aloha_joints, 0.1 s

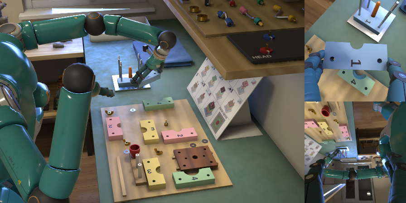R joints 41 67 39 128 132 -102 -105, 303 -243 332, 8 76 -64, -100 10 -1, 126, tips 0 -75 146, 12 74 147, -12 74 147. L joints 115 34 -93 47 -85 108 65, 596 200 129, -24 42 -87, 87 49 0, 125, tips 0 74 146, 12 -68 147, -12 -69 146. Torso joints 416. Base. Camera 255 -1190 877, 22 83 -52, 97 -25 0
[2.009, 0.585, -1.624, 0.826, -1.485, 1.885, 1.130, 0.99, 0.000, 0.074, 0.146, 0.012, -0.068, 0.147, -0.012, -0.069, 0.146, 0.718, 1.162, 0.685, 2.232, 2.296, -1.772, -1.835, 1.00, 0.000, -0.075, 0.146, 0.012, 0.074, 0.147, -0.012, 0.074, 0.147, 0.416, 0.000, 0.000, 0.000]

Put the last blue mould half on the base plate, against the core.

[2.008, 0.639, -1.672, 0.707, -1.323, 1.938, 1.351, 0.87, 0.000, 0.037, 0.152, 0.012, -0.039, 0.150, -0.012, -0.038, 0.150, 0.717, 1.161, 0.683, 2.233, 2.295, -1.771, -1.836, 1.00, 0.000, -0.075, 0.146, 0.012, 0.074, 0.147, -0.012, 0.074, 0.147, 0.416, 0.000, 0.000, 0.000]
